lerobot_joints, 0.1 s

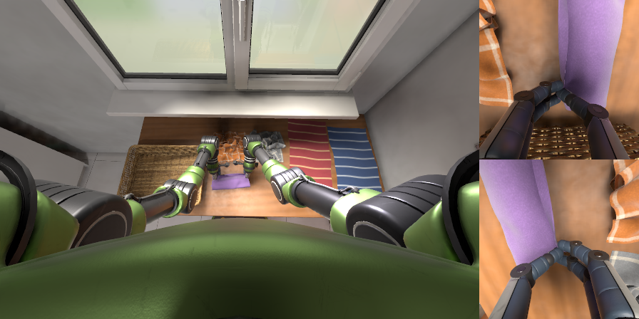R joints -22 18 43 20 -102 19, 393 -42 28, -9 7 -99, 100 -4 -9, 0, tips 0 -2 144, 12 7 147, -12 0 145. L joints -11 11 53 10 -108 7, 386 130 30, -9 -7 -99, -100 4 9, 0, tips 0 4 145, 12 -2 147, -12 -3 146. Torso joints 798. Base. Head 0 69. Camera 90 0 1027, 36 0 -93, 0 -100 0
{"right_j1.pos": -21.8, "right_j2.pos": 17.9, "right_j3.pos": 42.8, "right_j4.pos": 20.0, "right_j5.pos": -101.5, "right_j6.pos": 19.5, "right_grip.pos": 0, "right_thumb_x.pos": 0.0, "right_thumb_y.pos": -2.0, "right_thumb_z.pos": 144.1, "right_index_x.pos": 11.5, "right_index_y.pos": 6.5, "right_index_z.pos": 146.5, "right_middle_x.pos": -11.5, "right_middle_y.pos": 0.5, "right_middle_z.pos": 145.1, "left_j1.pos": -11.4, "left_j2.pos": 11.3, "left_j3.pos": 53.0, "left_j4.pos": 9.8, "left_j5.pos": -108.2, "left_j6.pos": 6.9, "left_grip.pos": 0, "left_thumb_x.pos": 0.0, "left_thumb_y.pos": 4.4, "left_thumb_z.pos": 145.4, "left_index_x.pos": 11.5, "left_index_y.pos": -2.4, "left_index_z.pos": 147.0, "left_middle_x.pos": -11.5, "left_middle_y.pos": -3.0, "left_middle_z.pos": 146.2, "t1.pos": 797.6, "forward.pos": 0.0, "left.pos": 0.0, "turn_left.pos": 0.0, "pan.pos": 0.0, "tilt.pos": 68.7}

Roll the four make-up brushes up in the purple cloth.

{"right_j1.pos": -21.8, "right_j2.pos": 19.8, "right_j3.pos": 38.2, "right_j4.pos": 20.0, "right_j5.pos": -99.7, "right_j6.pos": 18.7, "right_grip.pos": 0, "right_thumb_x.pos": 0.0, "right_thumb_y.pos": 16.1, "right_thumb_z.pos": 133.5, "right_index_x.pos": 11.5, "right_index_y.pos": -10.7, "right_index_z.pos": 138.0, "right_middle_x.pos": -11.5, "right_middle_y.pos": -12.5, "right_middle_z.pos": 138.0, "left_j1.pos": -11.3, "left_j2.pos": 12.5, "left_j3.pos": 49.7, "left_j4.pos": 9.8, "left_j5.pos": -106.9, "left_j6.pos": 6.5, "left_grip.pos": 0, "left_thumb_x.pos": 0.0, "left_thumb_y.pos": -17.5, "left_thumb_z.pos": 132.5, "left_index_x.pos": 11.5, "left_index_y.pos": 14.6, "left_index_z.pos": 138.2, "left_middle_x.pos": -11.5, "left_middle_y.pos": 13.0, "left_middle_z.pos": 137.9, "t1.pos": 797.6, "forward.pos": 0.1, "left.pos": 0.0, "turn_left.pos": 0.0, "pan.pos": -0.1, "tilt.pos": 68.7}
